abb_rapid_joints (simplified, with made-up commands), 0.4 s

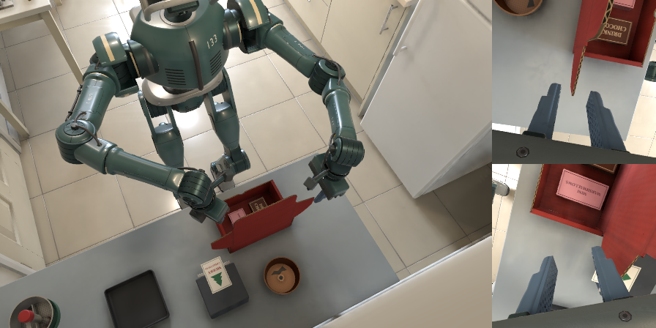R joints 109 28 -105 77 -68 82 -76, 541 -126 215, 1 14 -99, 84 53 8, 39. L joints 90 20 -68 50 -93 102 -61, 606 153 231, -2 -20 -98, -100 4 1, 30. Torso joints 387. Base. Camera 906 -219 1217, -41 21 -88, 43 90 2
T_ROB_R: MoveAbsJ [108.5,28.4,-105.2,77.4,-67.7,81.7,-76.4], v10, fine, tool0;
T_ROB_R: g_MoveTo 38.9;
T_ROB_L: MoveAbsJ [90.2,19.7,-67.7,50.4,-93.4,102.4,-60.6], v10, fine, tool0;
T_ROB_L: g_MoveTo 29.6;
Set_torso [386.9];
Set_base [0.0,0.0,0.0];

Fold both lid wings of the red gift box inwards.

T_ROB_R: MoveAbsJ [108.4,25.6,-106.3,65.7,-63.5,83.6,-67.8], v150, fine, tool0;
T_ROB_R: g_MoveTo 32.9;
T_ROB_L: MoveAbsJ [90.2,19.7,-67.7,50.4,-93.3,102.4,-60.6], v10, fine, tool0;
Set_base [-0.2,-0.2,0.0];
